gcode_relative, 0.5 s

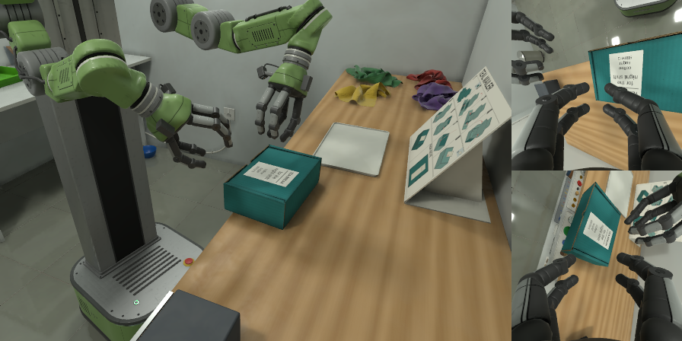R 525 -82 985, 37 62 -69, 63 39 68, 59, tips 18 -38 146, 18 37 147, -18 38 147, -18 -38 146. L 585 49 992, 1 -50 -87, 3 87 -50, 21, tips 18 18 147, 18 -19 146, -18 -18 146, -18 18 147. Base. Camera 990 -545 1317, -52 68 -51, 79 61 2

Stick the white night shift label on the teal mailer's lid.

T1 G91 G1 X-29.2 Y77.9 Z-64.1 A0.0 B0.0 C0.0 S59.9
T2 G91 G1 X-2.6 Y14.6 Z21.5 A0.0 B0.0 C0.0 S59.7
T2 M100 (thumb) 0.0 17.3 0.1
T2 M100 (index) 0.0 -16.6 0.0
T2 M100 (middle) 0.0 -16.8 0.0
T2 M100 (ring) 0.0 16.7 0.0
